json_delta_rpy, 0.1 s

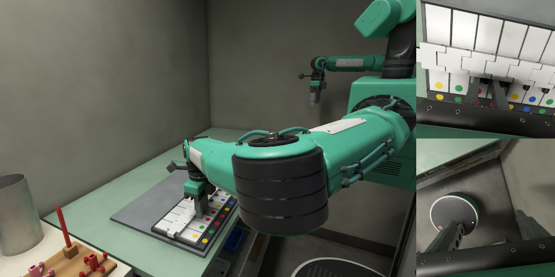R 360 -450 267, 0 0 -100, 0 -100 0, 110. L 464 438 43, 0 -1 -100, 18 -98 1, 21. Base. Camera 84 869 465, 59 -75 -30, -79 -61 -4

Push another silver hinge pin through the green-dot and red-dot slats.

{"left": {"position": {"x": 1.6, "y": -6.1, "z": 7.8}}}
